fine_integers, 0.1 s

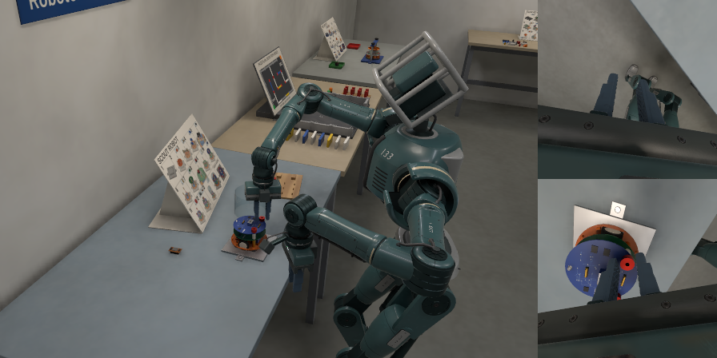R 472 -22 950, -1 1 -100, -97 -24 0, 24. L 357 380 1023, 0 0 -100, 30 -95 0, 27. Base. Camera 379 1327 1819, 5 -88 -48, -100 -7 4
47155,-2173,95005,-24649,19357,229,2375,35725,37966,102259,-31029,-4829,25,2685,0,0,0

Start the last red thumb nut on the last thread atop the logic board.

47148,-2240,95557,-24648,19353,228,3174,35724,37967,102258,-31029,-4830,26,2686,4,-10,0
